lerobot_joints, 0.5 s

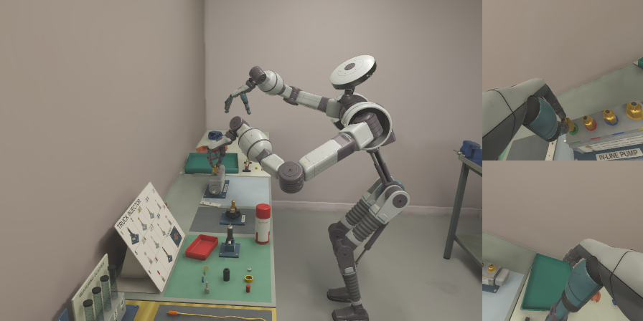R joints 122 53 -70 110 65 -97 63, 744 -250 407, 0 0 -100, 97 -23 0, 119, tips 21 -14 152, 30 130 154, 6 130 155. L joints 87 31 -52 100 29 -96 59, 838 123 179, 4 2 -100, -97 -24 -5, 0, tips 21 -46 152, 24 -74 154, 9 -56 78. Torso joints 437. Base. Camera 589 2071 834, 5 -95 -31, -100 -6 2
{"right_j1.pos": 121.7, "right_j2.pos": 53.3, "right_j3.pos": -70.1, "right_j4.pos": 109.6, "right_j5.pos": 65.4, "right_j6.pos": -96.7, "right_j7.pos": 63.3, "right_grip.pos": 100, "right_thumb_x.pos": 21.3, "right_thumb_y.pos": -13.6, "right_thumb_z.pos": 151.9, "right_index_x.pos": 29.9, "right_index_y.pos": 129.6, "right_index_z.pos": 153.6, "right_middle_x.pos": 5.8, "right_middle_y.pos": 130.3, "right_middle_z.pos": 154.5, "left_j1.pos": 86.7, "left_j2.pos": 30.5, "left_j3.pos": -51.5, "left_j4.pos": 100.0, "left_j5.pos": 28.8, "left_j6.pos": -96.3, "left_j7.pos": 59.3, "left_grip.pos": 0, "left_thumb_x.pos": 20.9, "left_thumb_y.pos": -46.1, "left_thumb_z.pos": 152.5, "left_index_x.pos": 24.0, "left_index_y.pos": -73.7, "left_index_z.pos": 154.2, "left_middle_x.pos": 8.8, "left_middle_y.pos": -55.7, "left_middle_z.pos": 78.2, "t1.pos": 436.5, "forward.pos": 0.0, "left.pos": 0.0, "turn_left.pos": 0.0}

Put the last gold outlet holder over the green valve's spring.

{"right_j1.pos": 121.7, "right_j2.pos": 53.3, "right_j3.pos": -70.2, "right_j4.pos": 109.6, "right_j5.pos": 65.4, "right_j6.pos": -96.7, "right_j7.pos": 63.3, "right_grip.pos": 100, "right_thumb_x.pos": 21.2, "right_thumb_y.pos": -13.5, "right_thumb_z.pos": 151.9, "right_index_x.pos": 30.0, "right_index_y.pos": 129.5, "right_index_z.pos": 153.6, "right_middle_x.pos": 5.7, "right_middle_y.pos": 130.2, "right_middle_z.pos": 154.5, "left_j1.pos": 85.8, "left_j2.pos": 30.6, "left_j3.pos": -51.8, "left_j4.pos": 100.0, "left_j5.pos": 28.1, "left_j6.pos": -95.5, "left_j7.pos": 59.6, "left_grip.pos": 0, "left_thumb_x.pos": 23.1, "left_thumb_y.pos": -60.9, "left_thumb_z.pos": 147.6, "left_index_x.pos": 26.5, "left_index_y.pos": -59.3, "left_index_z.pos": 149.5, "left_middle_x.pos": 8.8, "left_middle_y.pos": -55.7, "left_middle_z.pos": 78.1, "t1.pos": 436.5, "forward.pos": -0.1, "left.pos": 0.1, "turn_left.pos": 0.0}
